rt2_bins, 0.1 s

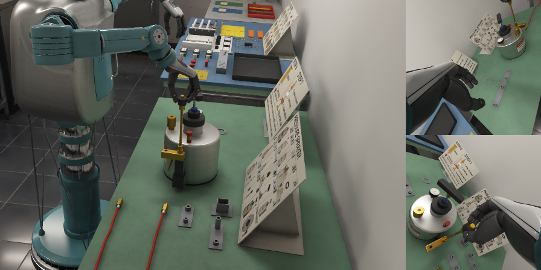R 456 -244 345, 0 0 -100, 90 43 0, 23, tips 15 27 124, 24 65 125, 7 65 125. L 336 337 384, 0 0 -100, -87 50 0, 39, tips 15 -20 124, 23 -74 126, 6 -74 125. Base. Camera 598 -1424 868, -5 88 -48, 99 10 6

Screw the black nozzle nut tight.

0 128 128 128 128 128 126 194 128 126 128 128 127 128 128 130 128 128 128 128 128 128 128 150 128 128 128 128 128 128 128 128 128 128 128 128
